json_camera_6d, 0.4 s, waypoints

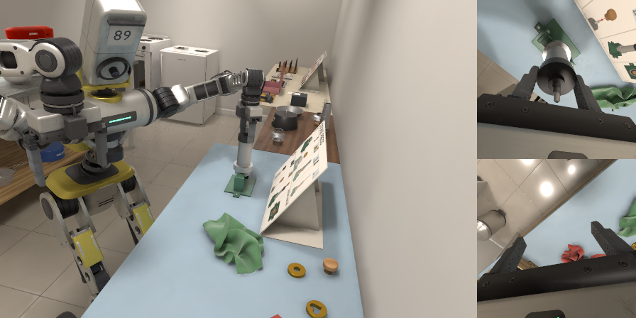R -321 19 635, -9 90 43, 62 -29 73, 110. L 28 -82 1175, -10 90 43, 39 43 -82, 58. Base. Camera 633, 9 -90 -43
{"right": {"position": [-0.321, 0.019, 0.635], "rotation": [-0.780, -0.332, 0.530, 0.619, -0.286, 0.732], "gripper": 0.110}, "left": {"position": [0.028, -0.082, 1.175], "rotation": [0.917, -0.084, 0.389, 0.385, 0.432, -0.816], "gripper": 0.058}, "base": [0.000, 0.000, 0.000]}

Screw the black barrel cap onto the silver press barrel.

{"right": {"position": [-0.321, 0.018, 0.635], "rotation": [-0.780, -0.332, 0.530, 0.619, -0.285, 0.732], "gripper": 0.110}, "left": {"position": [0.029, -0.082, 1.175], "rotation": [0.866, 0.291, -0.407, -0.491, 0.336, -0.804], "gripper": 0.048}, "base": [0.000, 0.000, 0.000]}
